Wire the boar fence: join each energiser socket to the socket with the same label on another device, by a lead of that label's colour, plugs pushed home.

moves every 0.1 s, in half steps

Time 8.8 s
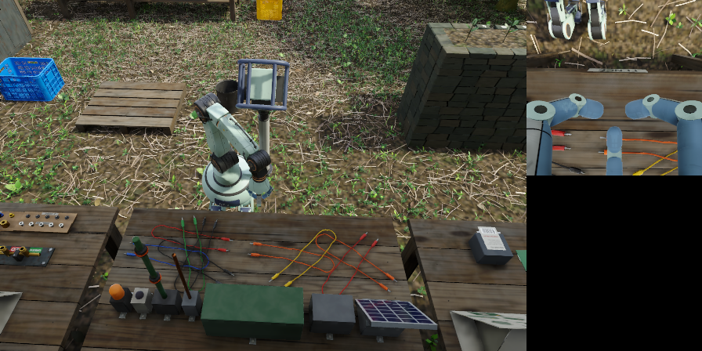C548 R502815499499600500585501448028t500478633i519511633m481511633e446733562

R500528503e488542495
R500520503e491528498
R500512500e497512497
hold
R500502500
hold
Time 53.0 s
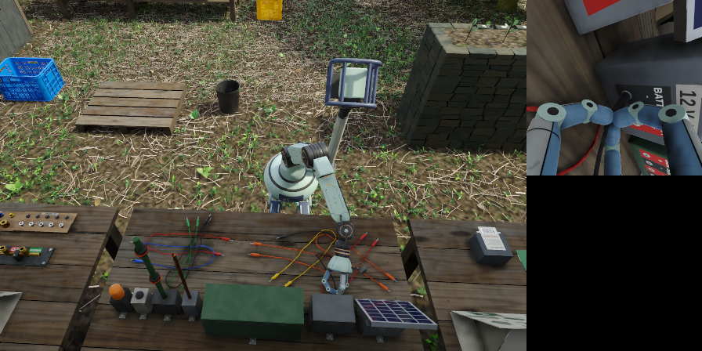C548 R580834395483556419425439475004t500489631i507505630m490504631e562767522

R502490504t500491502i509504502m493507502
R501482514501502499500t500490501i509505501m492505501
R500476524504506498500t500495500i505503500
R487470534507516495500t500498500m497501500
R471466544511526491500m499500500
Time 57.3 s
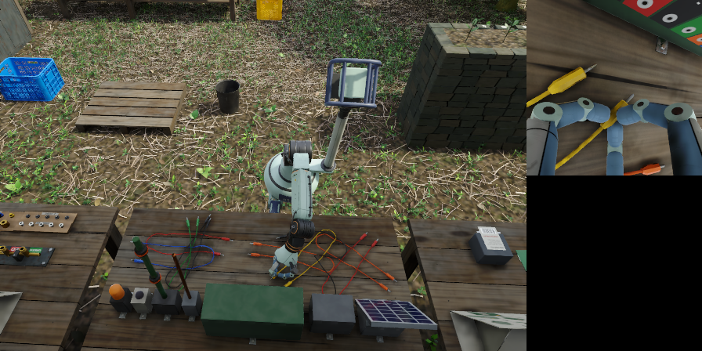C548 R521838418461586466411474537010t500486632i510506631m489508632e546764524

R500464500
R500470500
R500484500
hold
hold
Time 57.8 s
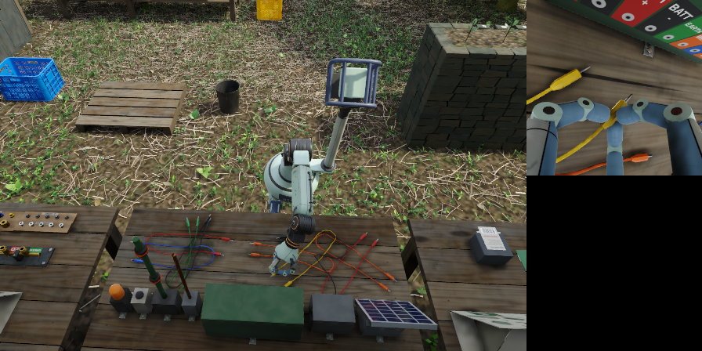C548 R521832418461586466411474537010t500486632i510506631m489507632e546763525

Rt500504497m505494495
R499498501i499499500m506493495
R493484502499506501500t500506496i497498498m508492493
R485470505497514503500m508492492
R478468509497524506500t500507495
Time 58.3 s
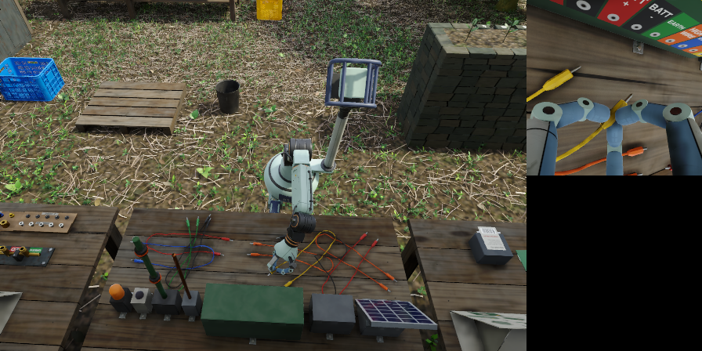C548 R519828419457584468414474544009t500486632i509505630m489507632e546763525

R471472511496534507500
R465478511496542510500i498499500m508492492
R458484516495546512500
R450496519496546513500t500508495m509491491
R440502521498542511500t500507495i499499500m508491492
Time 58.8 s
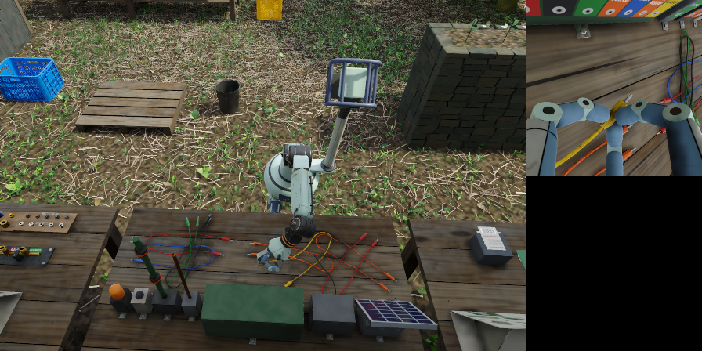C548 R507824423440578485441469574009t500486632i509505630m489507632e545768520

R423510524499526507500i498499500m509491491
R404514531i499499501m508491492
R395510528
R396508518501498501500t500508494i499499500m509490491
R410504506504482504500m508491491
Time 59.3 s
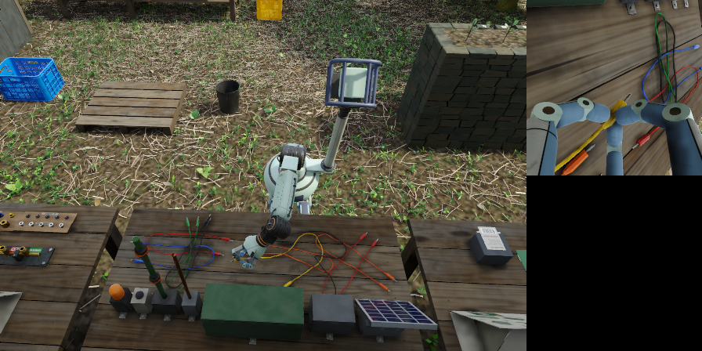C548 R480827428437577489446467578009t500486632i509505631m489507632e537768520

R426502497506462505500i500500501
R450498492505452507500m509490490
R466498487506450508500t500509494i498498500m510490490
R474498481506448508500t500510493i497498499m511489488
R478500477506448508500t500508494i501500501m509491491
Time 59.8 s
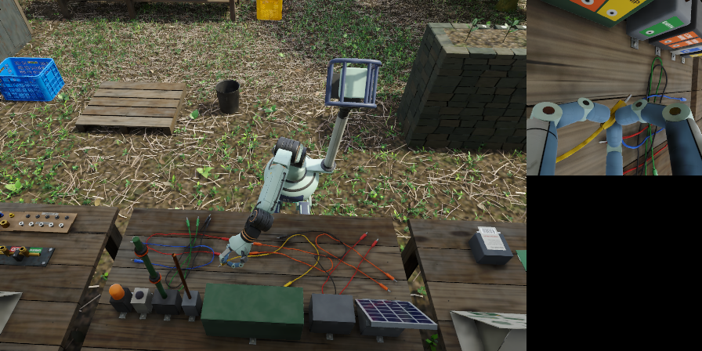C548 R469827424443574465420459544009t500486632i509505631m489507632e532764526

R482502475503450508500i499499501m510490490
R485502472502450510500i501500501m509490490
R488502472502452510500t500509493i500499501m510489489
R489506471503454508500t500508494i501500501m509490490
R490508472502458507500
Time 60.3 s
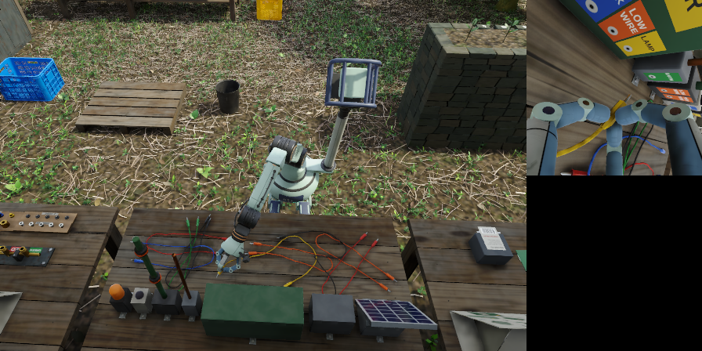C548 R466828415457572445412452505009t500486632i509505630m489507632e528763528

R492506476499462507500m510490490
R493508478499464507500m509490490
R493510478499466507500
R495510476499470507500
R495510479499474507500
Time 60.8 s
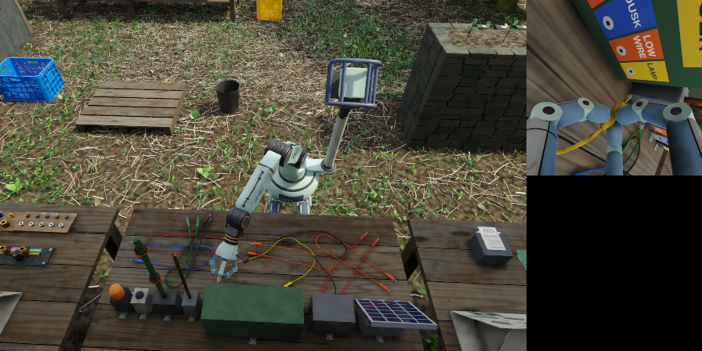C548 R465830409472569433418447480009t500486632i509505631m489507632e523767526

R496512478499476504500
R498516476500480503500
R496514478500486503500
R498514482499492501500
R501508490
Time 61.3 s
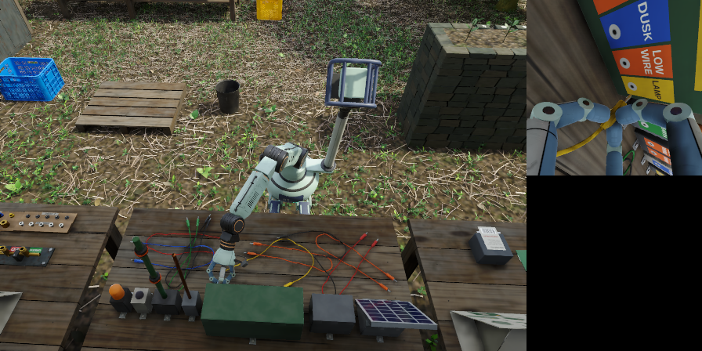C548 R465834403480568429423445469009t500486632i509505631m489507632e518772522

hold
R500500500
hold
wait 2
R501500493506500500500
R500502489510502498500
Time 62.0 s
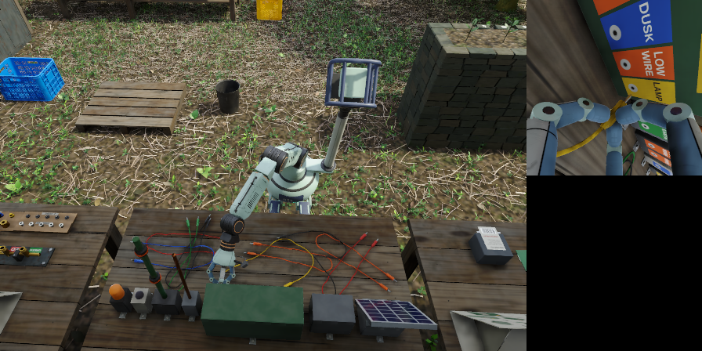C548 R465834402480569430423445468009t500486632i509505631m489507632e518774521

R500504489508502500500
R500504492507502501500
hold
hold
hold
hold
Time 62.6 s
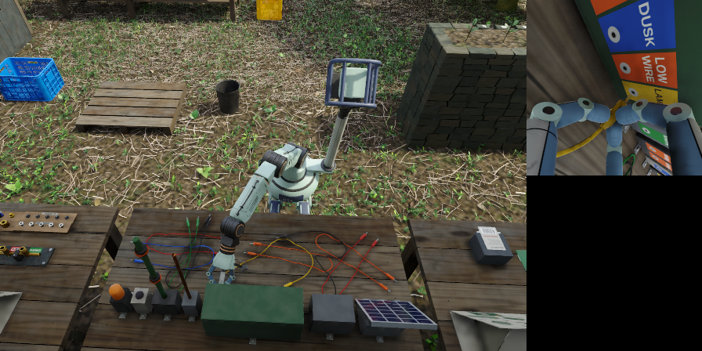C548 R465835401479572434422447467009t500486632i509505631m489507632e517777519

R500500497501500499500
R500498494
R498500493
R498500493
R500500492
